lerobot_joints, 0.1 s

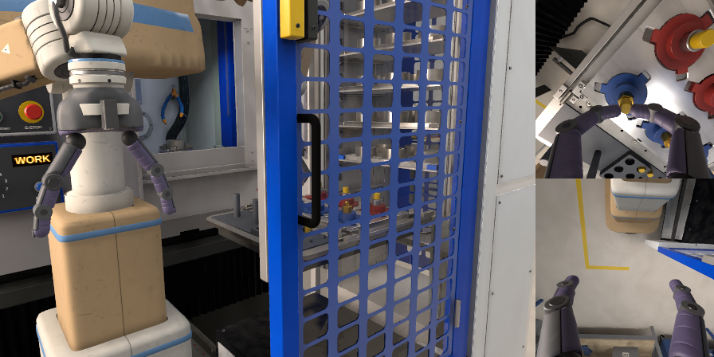R joints 21 -7 -43 93 24 -115 -69, 340 -64 184, 0 0 -100, 0 100 0, 126, tips 0 -74 146, 0 74 147. L joints -53 84 -61 92 24 -6 -48, -97 565 64, 0 0 -100, 67 74 0, 11, tips 0 15 129, 0 -12 130. Torso joints 738. Base. Camera 833 -186 304, -80 58 -17, 59 81 -2
{"right_j1.pos": 21.0, "right_j2.pos": -6.5, "right_j3.pos": -43.2, "right_j4.pos": 93.1, "right_j5.pos": 23.9, "right_j6.pos": -114.8, "right_j7.pos": -69.3, "right_grip.pos": 100, "right_thumb_x.pos": 0.0, "right_thumb_y.pos": -74.4, "right_thumb_z.pos": 146.1, "right_index_x.pos": 0.0, "right_index_y.pos": 73.6, "right_index_z.pos": 146.7, "left_j1.pos": -52.8, "left_j2.pos": 83.7, "left_j3.pos": -60.9, "left_j4.pos": 92.0, "left_j5.pos": 23.9, "left_j6.pos": -5.9, "left_j7.pos": -48.2, "left_grip.pos": 9, "left_thumb_x.pos": 0.0, "left_thumb_y.pos": 15.2, "left_thumb_z.pos": 129.5, "left_index_x.pos": 0.0, "left_index_y.pos": -12.2, "left_index_z.pos": 130.4, "t1.pos": 738.3, "forward.pos": 0.0, "left.pos": 0.0, "turn_left.pos": 0.0}

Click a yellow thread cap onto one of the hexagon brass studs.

{"right_j1.pos": 21.0, "right_j2.pos": -6.5, "right_j3.pos": -43.1, "right_j4.pos": 93.1, "right_j5.pos": 23.9, "right_j6.pos": -114.8, "right_j7.pos": -69.3, "right_grip.pos": 100, "right_thumb_x.pos": 0.0, "right_thumb_y.pos": -74.4, "right_thumb_z.pos": 146.1, "right_index_x.pos": 0.0, "right_index_y.pos": 73.6, "right_index_z.pos": 146.8, "left_j1.pos": -53.3, "left_j2.pos": 84.3, "left_j3.pos": -61.2, "left_j4.pos": 92.7, "left_j5.pos": 24.6, "left_j6.pos": -6.1, "left_j7.pos": -48.1, "left_grip.pos": 0, "left_thumb_x.pos": 0.0, "left_thumb_y.pos": 12.7, "left_thumb_z.pos": 127.9, "left_index_x.pos": 0.0, "left_index_y.pos": -7.1, "left_index_z.pos": 127.7, "t1.pos": 738.4, "forward.pos": 0.0, "left.pos": 0.2, "turn_left.pos": 0.0}
